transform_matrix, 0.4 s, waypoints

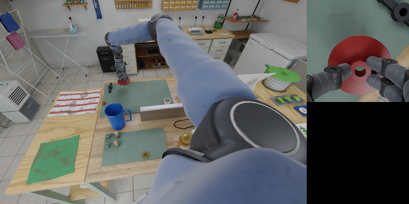R 946 -573 116, 1 -2 -100, 100 -10 1, 22, tips 0 -21 175, 15 22 177, -15 25 177. Base. Head -47 46. Camera 114 -68 807, 47 -50 -72, -73 -68 0
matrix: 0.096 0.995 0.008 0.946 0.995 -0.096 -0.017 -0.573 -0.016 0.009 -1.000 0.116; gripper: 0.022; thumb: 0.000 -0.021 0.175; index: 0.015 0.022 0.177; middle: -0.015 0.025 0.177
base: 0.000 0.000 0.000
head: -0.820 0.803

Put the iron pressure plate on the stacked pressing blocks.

matrix: 0.096 0.995 0.002 0.947 0.995 -0.096 -0.016 -0.573 -0.016 0.004 -1.000 0.131; gripper: 0.008; thumb: 0.000 0.012 0.158; index: 0.015 -0.005 0.165; middle: -0.015 -0.004 0.166
head: -0.819 0.803
